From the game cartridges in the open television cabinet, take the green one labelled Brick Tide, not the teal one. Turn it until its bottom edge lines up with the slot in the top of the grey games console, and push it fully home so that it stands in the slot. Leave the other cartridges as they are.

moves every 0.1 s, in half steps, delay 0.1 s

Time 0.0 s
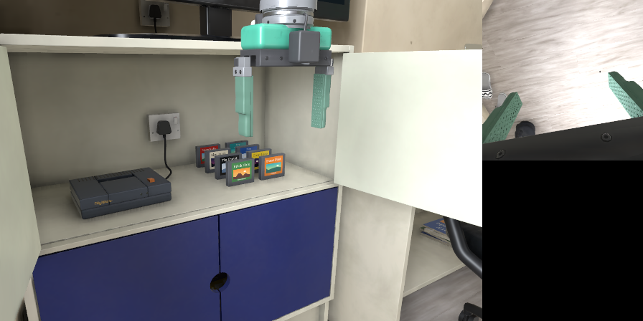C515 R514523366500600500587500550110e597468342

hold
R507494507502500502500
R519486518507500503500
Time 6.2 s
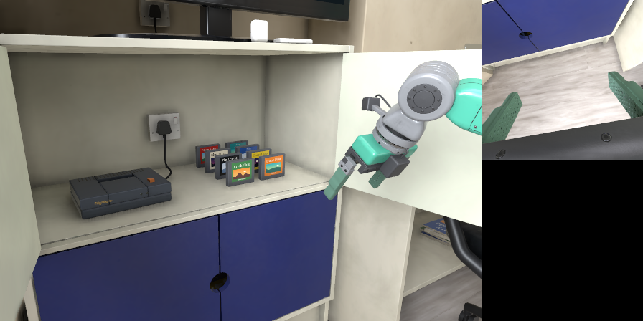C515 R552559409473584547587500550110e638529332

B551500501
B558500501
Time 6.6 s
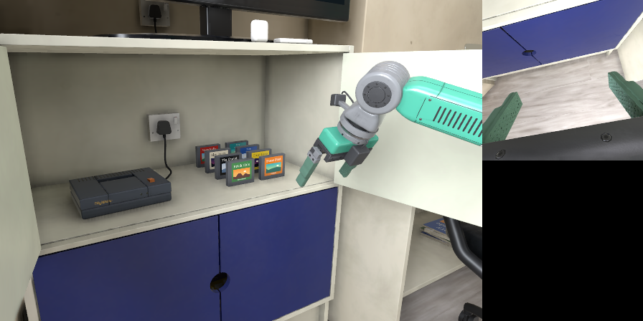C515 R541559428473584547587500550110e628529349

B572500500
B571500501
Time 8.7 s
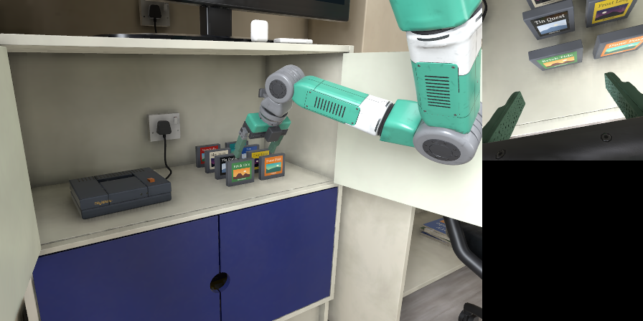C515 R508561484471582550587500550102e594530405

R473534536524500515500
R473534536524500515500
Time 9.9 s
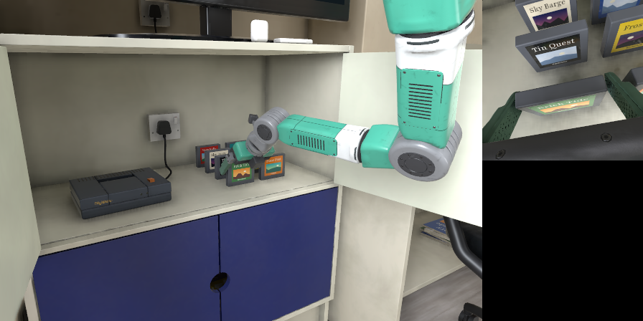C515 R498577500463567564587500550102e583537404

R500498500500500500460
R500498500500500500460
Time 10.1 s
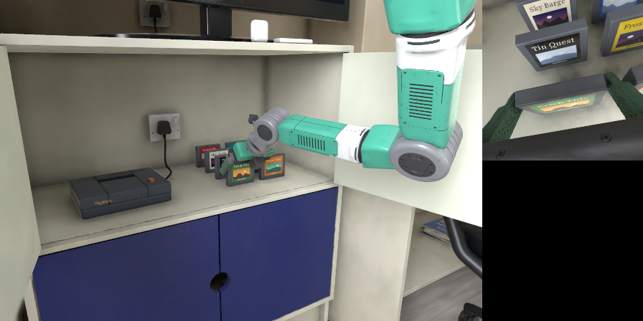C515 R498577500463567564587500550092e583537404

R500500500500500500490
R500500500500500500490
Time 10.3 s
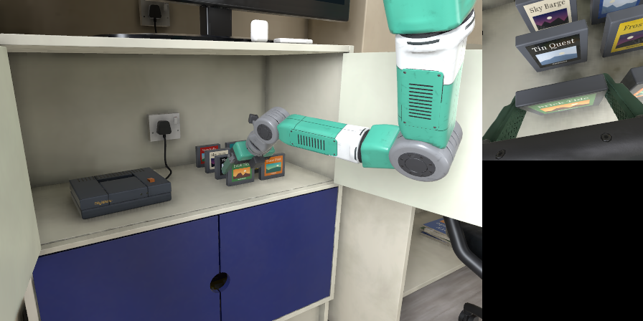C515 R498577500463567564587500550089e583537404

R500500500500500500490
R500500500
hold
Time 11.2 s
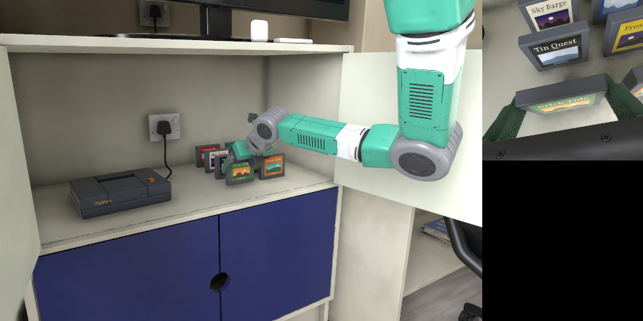C515 R497575499463567564587500550089e583537404

R448474447e480516487
R429472442500498500500e467518493
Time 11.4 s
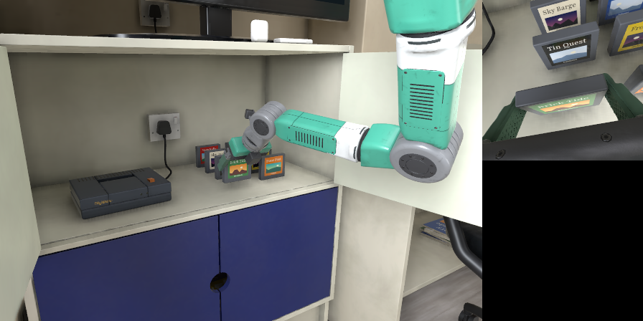C515 R494572495463567564587500550089e583537403

R418466447e456514504
R410454462e447506524
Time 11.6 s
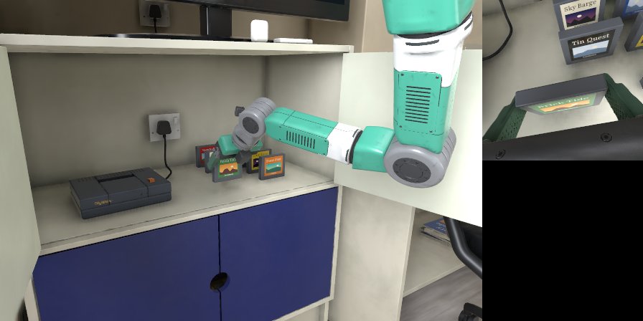C515 R486569489463567564586500551089e580539402

R408448477500498502500e443494540
R405444483e439486551
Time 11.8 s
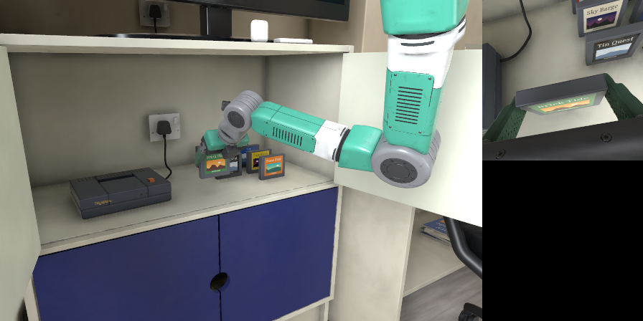C515 R477565486463567564586500551089e575540404

R405448485502496500500e437478554
R401460484e431476552
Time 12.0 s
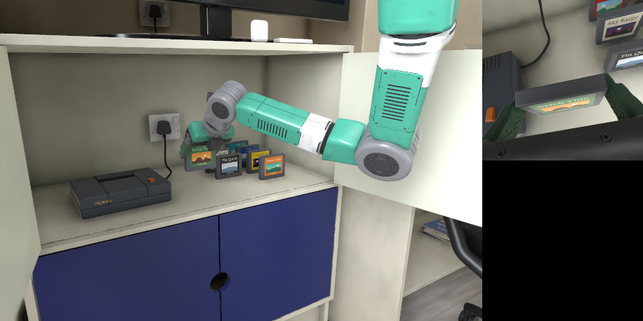C515 R468559484462567563586500551089e569538409

R397470485e426472549
R394484483500498502500e423474541
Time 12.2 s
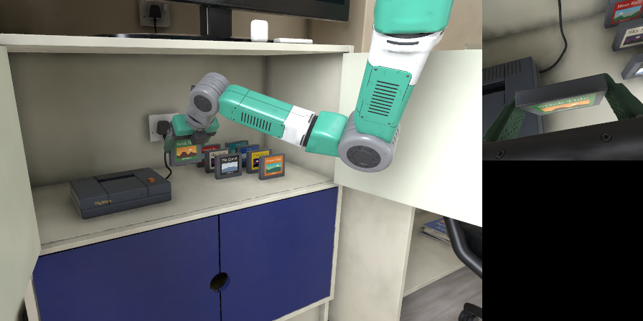C515 R458556483462567563585499552089e562536415

R394494481e418472536
R392500481e415470530
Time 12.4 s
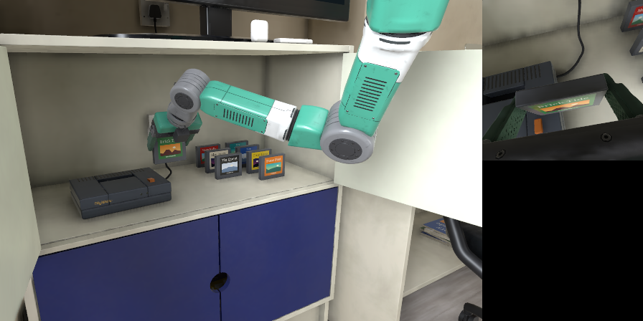C515 R447554481461567563585500553089e554533419

R394500483500496500500
R397500485
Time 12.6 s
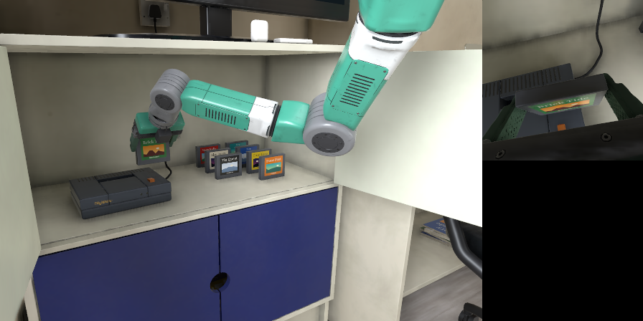C515 R436554479461567563585500553089e545530423

R405502485
R421506487
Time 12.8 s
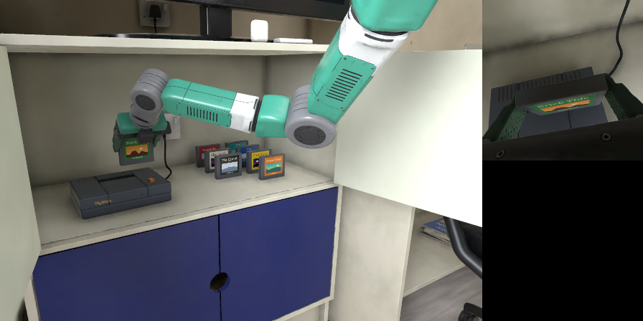C515 R426554478460567562584500554089e536526425

R440508488500498502500
R460512492e468484501
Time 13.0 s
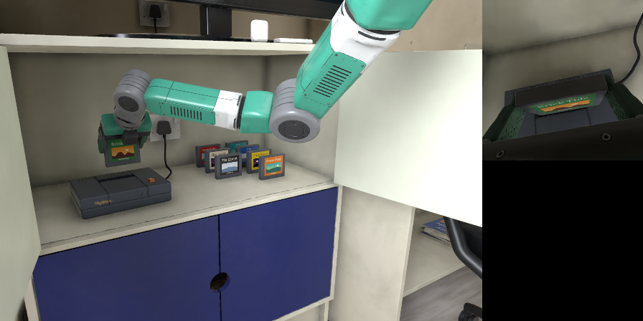C515 R418555476460567562584500554089e528524425

R475516494
R488510498
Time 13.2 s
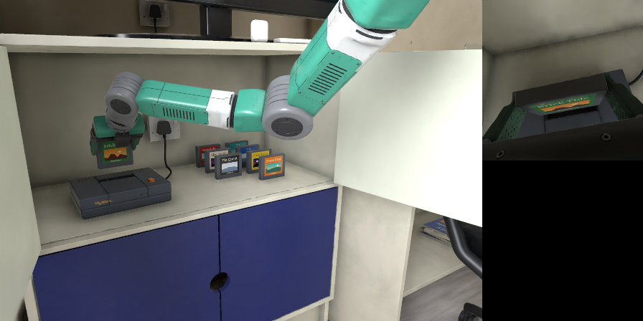C515 R414556475459567562584500555089e524522425

hold
hold
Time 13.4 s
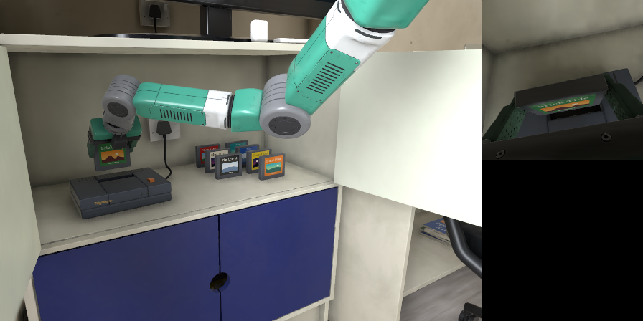C515 R413557475459567562584500555089e523521425

hold
hold
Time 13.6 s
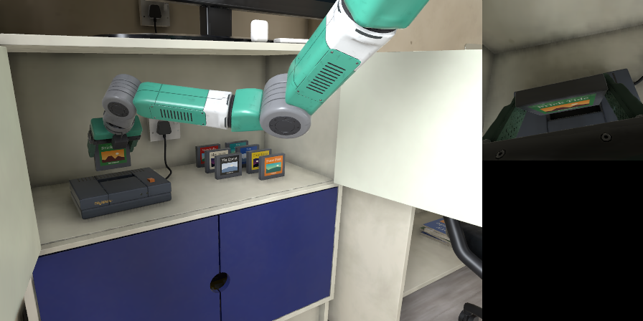C515 R413557475459567562584500555089e523521425

R500502500
R502506500
R504510499
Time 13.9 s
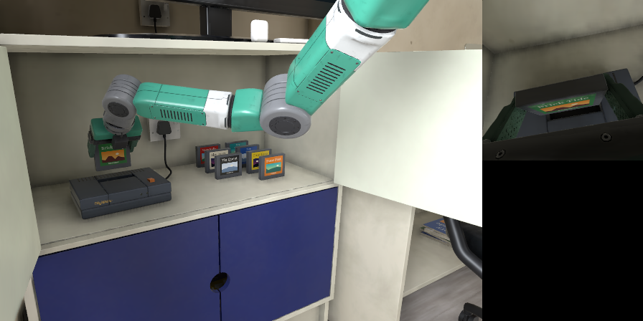C515 R413557475459567562584500555089e523521425

R504512499
R504510499500500498500
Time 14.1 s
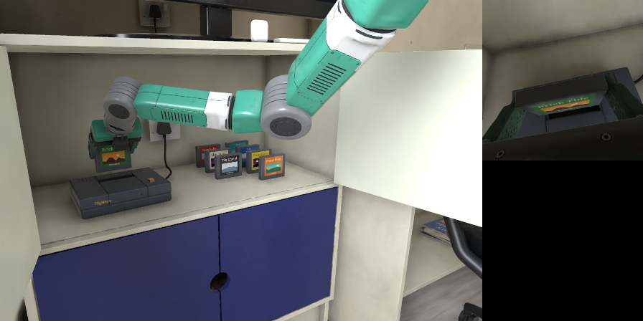C515 R414558475459567562584500555089e523522424

R504510499
R504510499
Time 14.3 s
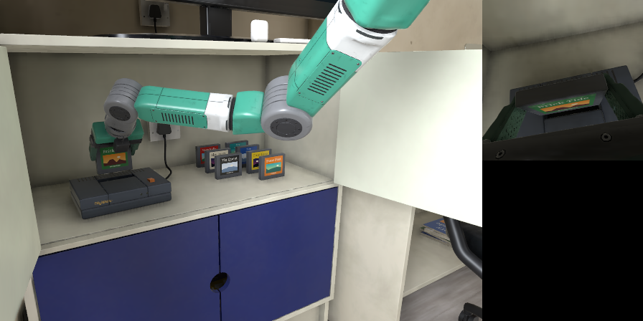C515 R414559475460567562584500555089e523522424

R504510499
R502510500
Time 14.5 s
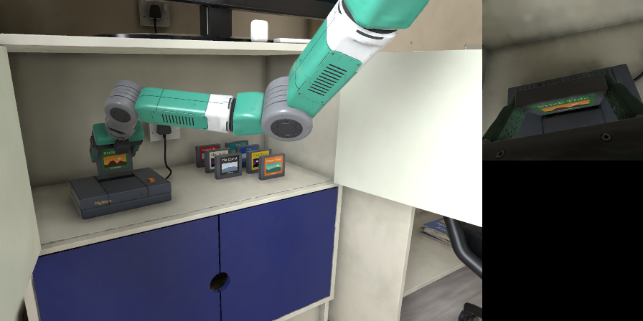C515 R415560475460567562584500555089e523523424

R500510500
R500512500
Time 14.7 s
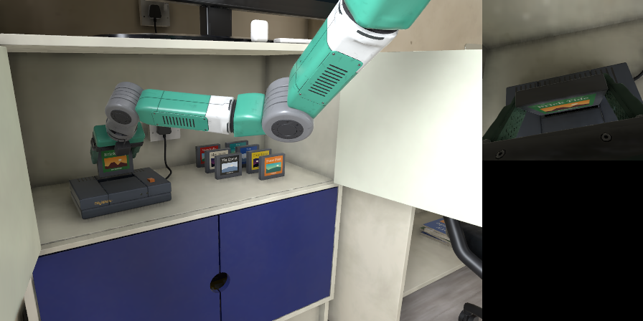C515 R415562475460567562584500555089e524523424

R500512500
R500512500
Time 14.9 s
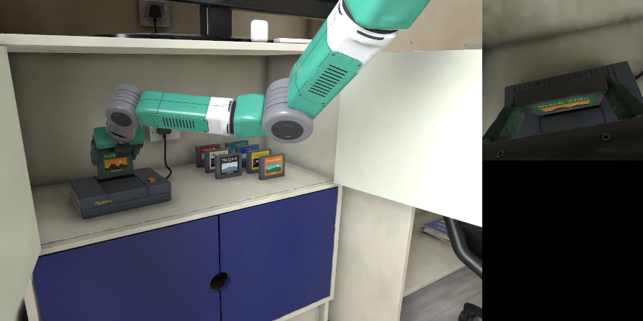C515 R415563475460567562584500555089e524523423

R500512500
R500512500
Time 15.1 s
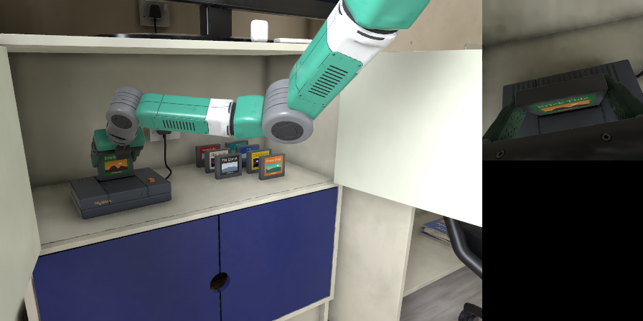C515 R415564475460567562584500555089e523524423

R500512500
R500512500
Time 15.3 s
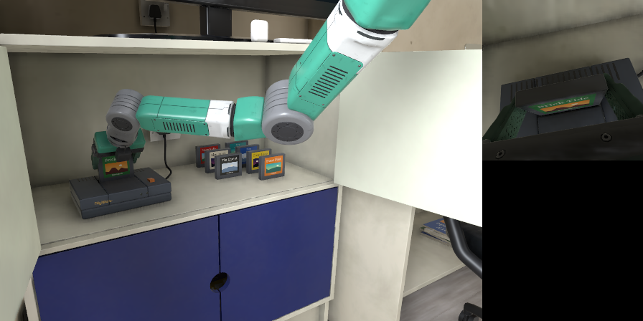C515 R415565475460567562584500555089e523524423

R500512500
R500512500
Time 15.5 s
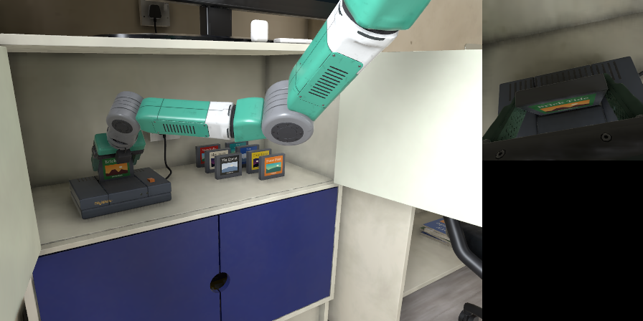C515 R415566475460567562584500555089e523524422

R500512500
R500512500
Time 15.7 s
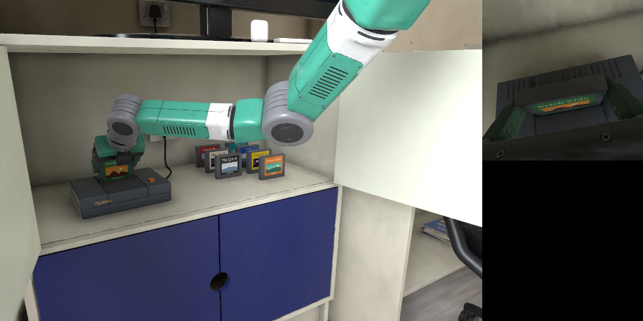C515 R415568475460567562584500555089e523525422

R500510500
R500510500
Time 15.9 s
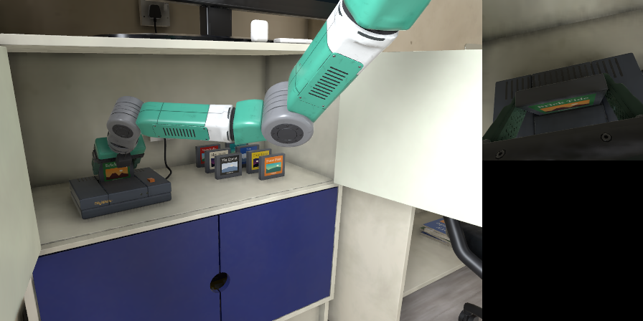C515 R415569475460567562584500555089e523525421

R500512500
R500512500
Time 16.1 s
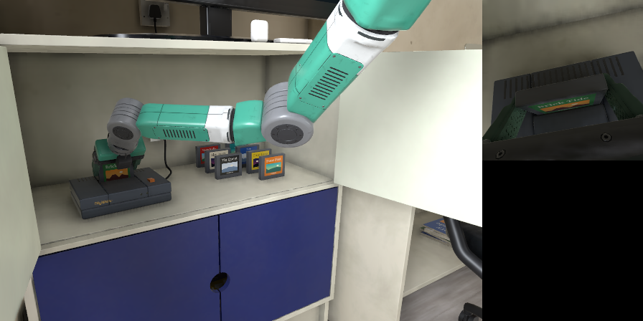C515 R415570475460567562584500555089e523525421

R502512500
R502512500
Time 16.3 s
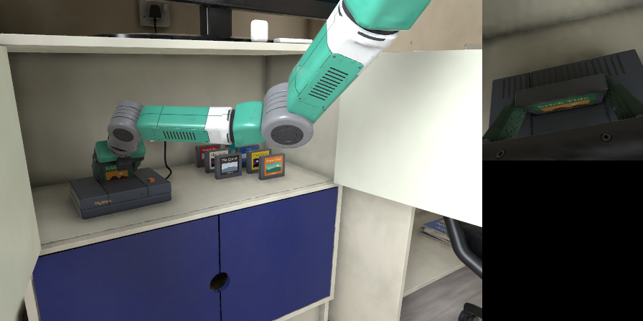C515 R415571475460567562584500555089e523525421

R500500500
R502500500
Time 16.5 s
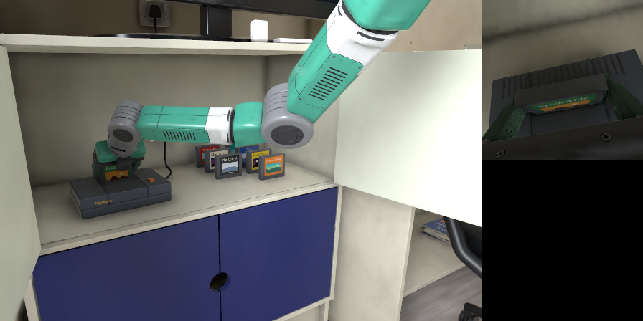C515 R415571475459567562584500555089e523526421

hold
hold
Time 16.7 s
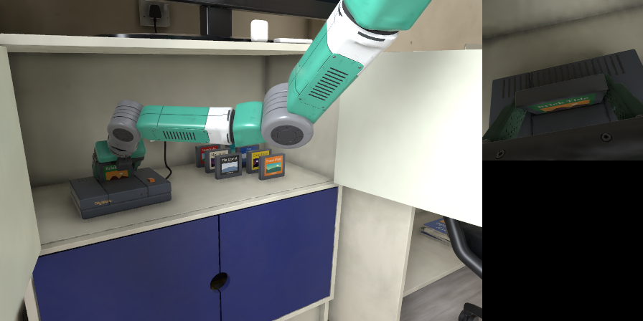C515 R415571475460567562584500555089e523526421

R500500500
hold
R500500500500500500521
hold
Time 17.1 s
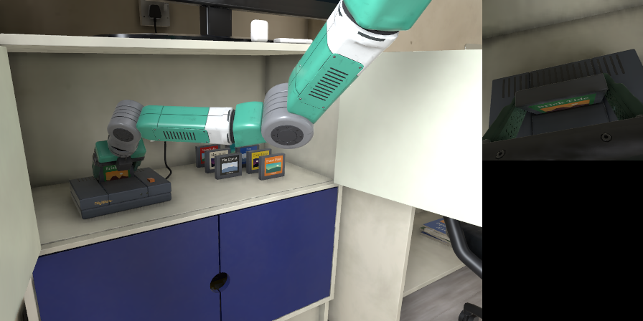C515 R415571475460567562584500555089e523526421

hold
hold
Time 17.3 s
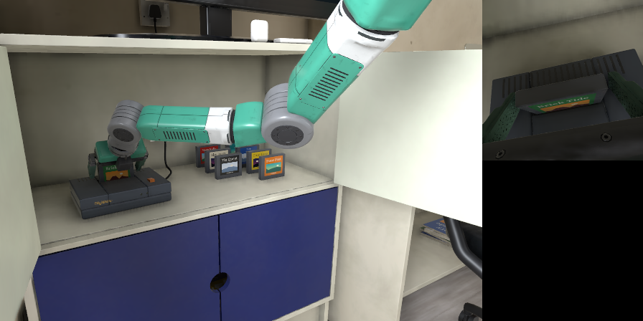C515 R415571475460567562584500555110e523526421

hold
R507490491
R515478478
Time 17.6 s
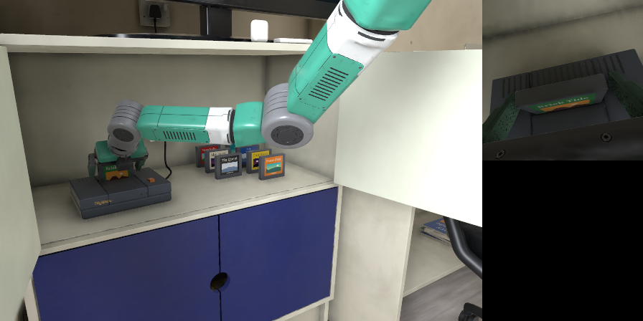C515 R415571475460567562584500555110e523526421

R527464462
R533458449
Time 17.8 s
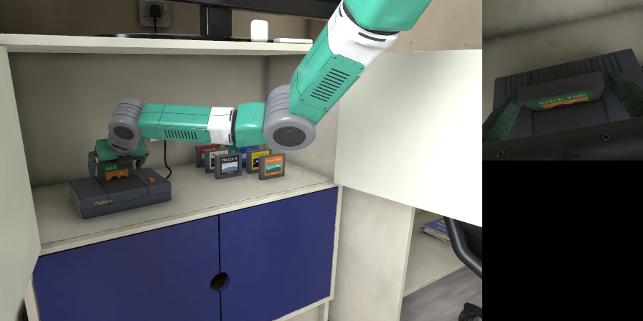C515 R416569473460567562584500555110e525527420

R543460435e544528484
R551470422e547534475
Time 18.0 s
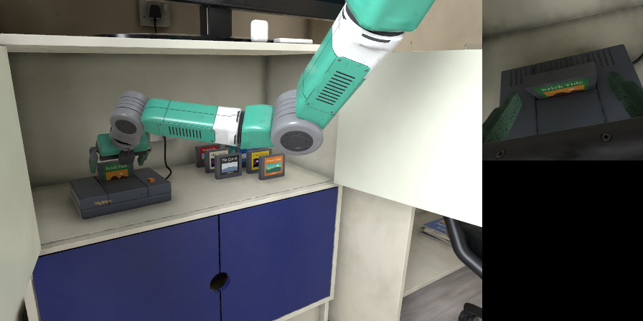C515 R419564468459567562584500555110e529529419

R555480417
R551488420
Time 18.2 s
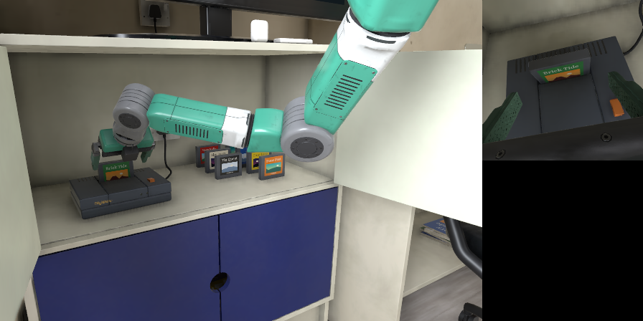C515 R424561461459567562584500555110e534533417

R540492438
R528494458
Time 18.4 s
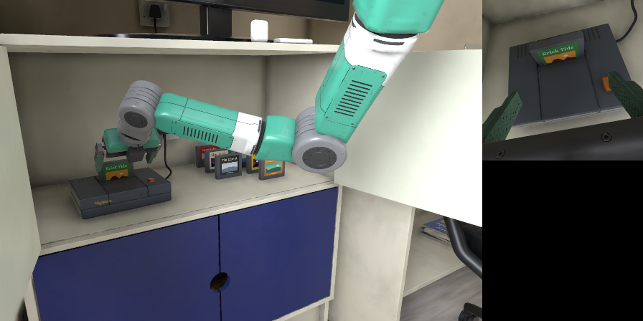C515 R430559453459567562583500555110e538537413

R515498478
hold
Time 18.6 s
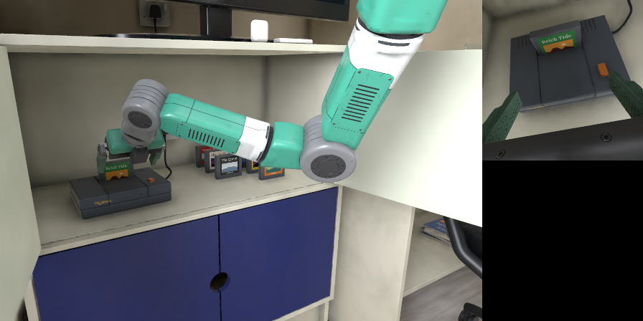C515 R433558448459567562584500555110e541539409

R500500498e499496506
hold
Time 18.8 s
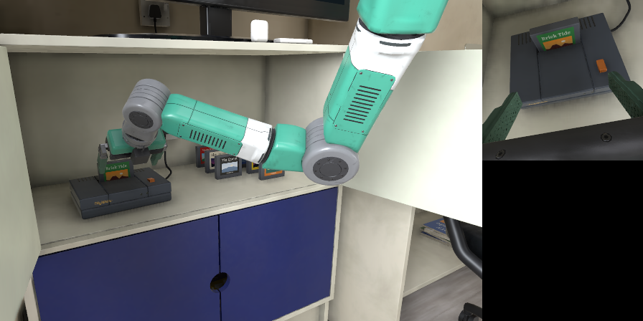C515 R433558447459567562584500555110e541540408

hold
hold
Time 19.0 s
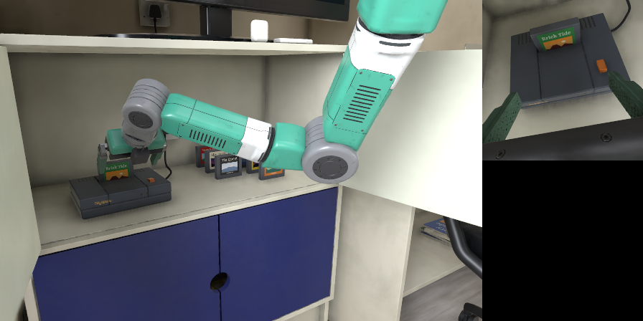C515 R433558447460567562584500555110e541539409

hold
hold
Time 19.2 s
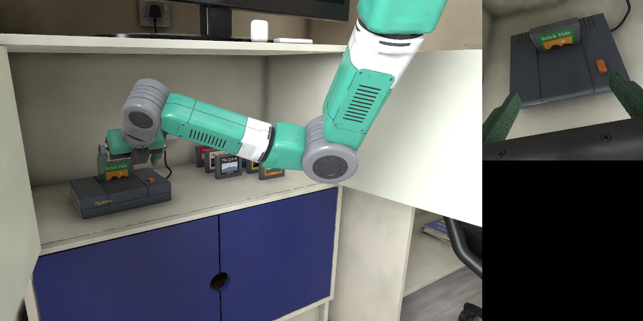C515 R433558447460567562584500555110e541539409

hold
hold
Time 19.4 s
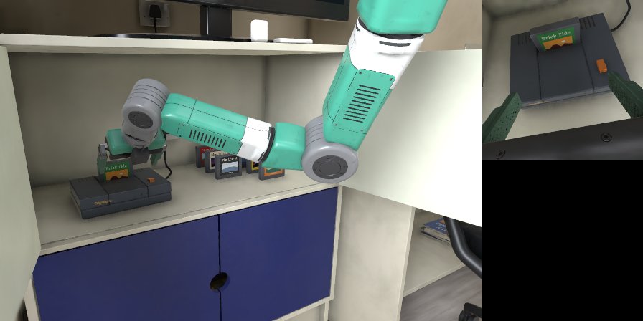C515 R433558447460567562584500555110e541539409

hold
hold
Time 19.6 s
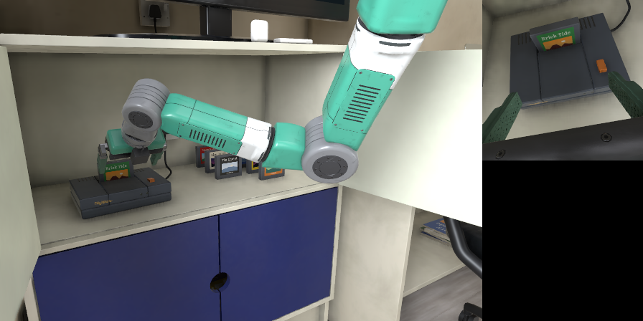C515 R433558447460567562584500555110e541539409

hold
hold
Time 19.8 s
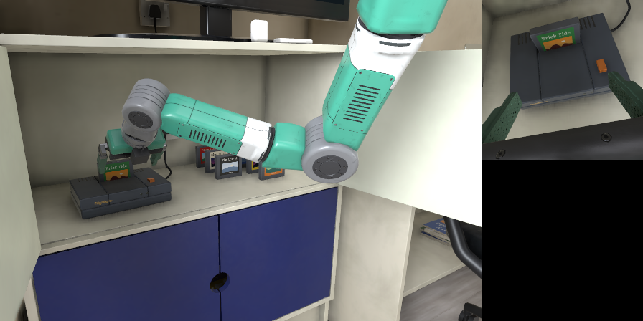C515 R433558447460567562584500555110e541539409

hold
hold
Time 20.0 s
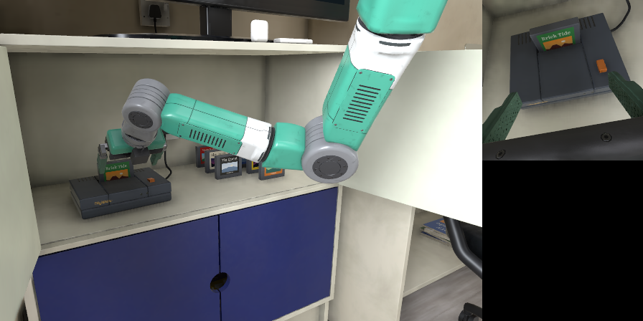C515 R433558447460567562584500555110e541539409

done
